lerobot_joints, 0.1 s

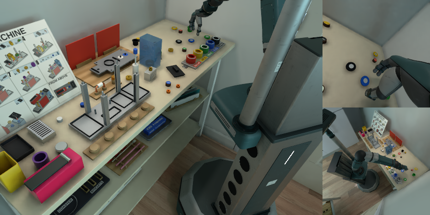R joints -2 22 104 16 0, 643 36 917, 0 0 -100, 100 3 0, 51, tips 15 14 124, 24 80 125, 7 80 125. Torso joints 525. Base. Camera -496 670 1471, 69 -29 -66, -33 -94 7
{"j1.pos": -2.0, "j2.pos": 22.5, "j3.pos": 104.3, "j4.pos": 16.5, "j5.pos": 0.1, "grip.pos": 53, "thumb_x.pos": 14.6, "thumb_y.pos": 13.7, "thumb_z.pos": 124.4, "index_x.pos": 24.0, "index_y.pos": 79.6, "index_z.pos": 125.4, "middle_x.pos": 6.6, "middle_y.pos": 79.6, "middle_z.pos": 125.1, "t1.pos": 524.6, "forward.pos": 0.0, "left.pos": 0.0, "turn_left.pos": 0.0}

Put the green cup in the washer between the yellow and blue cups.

{"j1.pos": -0.3, "j2.pos": 30.0, "j3.pos": 92.4, "j4.pos": 20.3, "j5.pos": 0.4, "grip.pos": 53, "thumb_x.pos": 14.7, "thumb_y.pos": 13.4, "thumb_z.pos": 124.4, "index_x.pos": 23.9, "index_y.pos": 79.4, "index_z.pos": 125.5, "middle_x.pos": 6.6, "middle_y.pos": 79.6, "middle_z.pos": 125.1, "t1.pos": 524.6, "forward.pos": 0.0, "left.pos": 0.0, "turn_left.pos": 0.0}
